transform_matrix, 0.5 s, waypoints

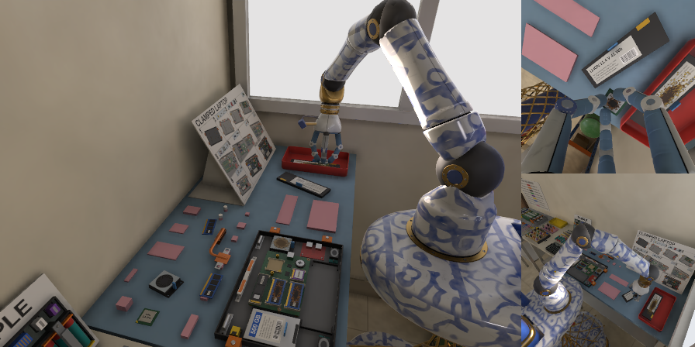R 356 -347 899, 0 22 -98, 0 -98 -22, 18, tips 0 -11 144, 19 6 147, -20 6 147. Base. Camera 303 649 1401, 23 -84 -50, -97 -26 0
matrix: 1.000 -0.001 0.001 0.356 -0.001 -0.977 0.215 -0.347 0.001 -0.215 -0.977 0.899; gripper: 0.018; thumb: 0.000 -0.011 0.144; index: 0.019 0.006 0.147; middle: -0.020 0.006 0.147
base: 0.000 0.000 0.000

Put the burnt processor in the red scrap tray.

matrix: 1.000 -0.001 0.003 0.340 -0.001 -0.973 0.229 -0.449 0.003 -0.229 -0.973 0.863; gripper: 0.004; index: 0.007 0.005 0.143; middle: -0.008 0.005 0.142
